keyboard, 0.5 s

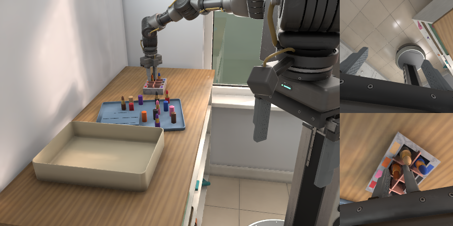R -113 602 1583, 0 100 0, 78 0 62, 27. L 162 259 370, 0 100 0, -43 0 90, 110. Base. Camera 1519, -1 46 89, 100 3 0

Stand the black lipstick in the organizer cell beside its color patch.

R> r30
